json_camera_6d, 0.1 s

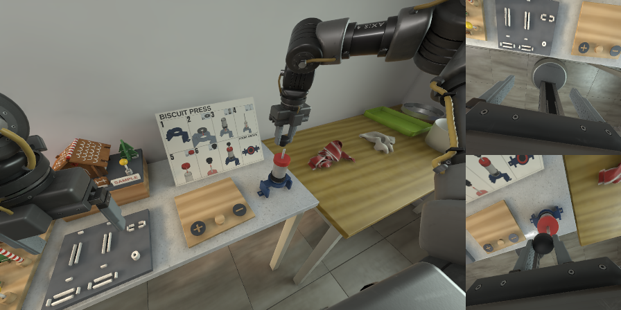R 172 -52 588, 0 77 64, 96 -19 23, 36. L -257 132 290, 0 77 64, 95 -20 24, 110. Base. Camera 1441, 0 -77 -64
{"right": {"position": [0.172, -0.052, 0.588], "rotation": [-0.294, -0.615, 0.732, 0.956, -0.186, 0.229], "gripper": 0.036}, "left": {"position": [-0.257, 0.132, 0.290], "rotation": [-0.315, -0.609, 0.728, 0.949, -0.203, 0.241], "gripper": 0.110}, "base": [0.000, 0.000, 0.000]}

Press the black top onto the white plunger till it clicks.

{"right": {"position": [0.184, -0.048, 0.597], "rotation": [-0.294, -0.612, 0.734, 0.956, -0.192, 0.223], "gripper": 0.026}, "left": {"position": [-0.257, 0.132, 0.291], "rotation": [-0.315, -0.610, 0.727, 0.949, -0.203, 0.241], "gripper": 0.110}, "base": [0.000, 0.000, 0.000]}
